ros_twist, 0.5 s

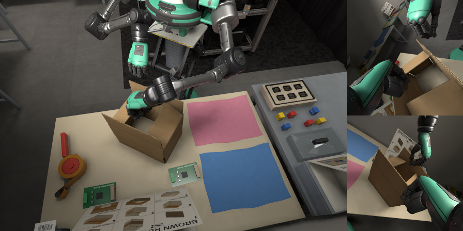R 396 73 1090, 1 0 -100, 92 40 1, 0, tips 11 43 119, 18 48 124, 3 49 124, -13 51 122, -27 53 109. L 554 167 1091, 6 1 -100, -5 100 1, 0, tips 10 -43 120, 21 -50 125, 3 -51 126, -13 -51 121, -27 -53 109. Base. Camera 835 454 1711, -45 -25 -86, -49 87 0

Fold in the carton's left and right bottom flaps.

right_twist: {linear: {x: -0.001, y: 0.001, z: 0.000}, angular: {x: 0.00, y: 0.00, z: 0.00}}
right_gripper: {position: 0.001}
right_thumb: {thumb_x: -0.005, thumb_y: -0.040, thumb_z: 0.014}
right_index: {index_x: 0.002, index_y: 0.024, index_z: 0.009}
right_middle: {middle_x: -0.002, middle_y: 0.013, middle_z: 0.006}
right_ring: {ring_x: 0.000, ring_y: 0.000, ring_z: 0.000}
right_little: {little_x: 0.000, little_y: 0.000, little_z: 0.000}
left_twist: {linear: {x: 0.000, y: 0.000, z: 0.000}, angular: {x: 0.00, y: 0.00, z: 0.00}}
left_gripper: {position: 0.000}
left_thumb: {thumb_x: 0.000, thumb_y: 0.000, thumb_z: 0.000}
left_index: {index_x: 0.000, index_y: -0.003, index_z: 0.000}
left_middle: {middle_x: 0.000, middle_y: 0.000, middle_z: 0.000}
left_ring: {ring_x: 0.000, ring_y: 0.000, ring_z: 0.000}
left_little: {little_x: 0.000, little_y: 0.000, little_z: 0.000}
cmd_vel: {linear: {x: 0.000, y: 0.000}, angular: {z: 0.000}}
